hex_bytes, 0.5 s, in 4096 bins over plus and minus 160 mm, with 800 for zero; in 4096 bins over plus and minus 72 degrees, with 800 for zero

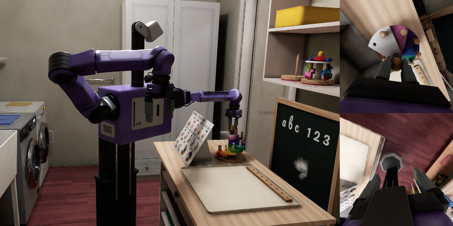R -29 247 1102, 0 100 0, -69 0 -72, 94. L 426 493 1948, 0 100 0, 86 0 -51, 29. Base. Camera 1505, 1 21 98, 100 -3 0

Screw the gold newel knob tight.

8008008008008008000007F58048017FE7F6E21FFF8018007FF
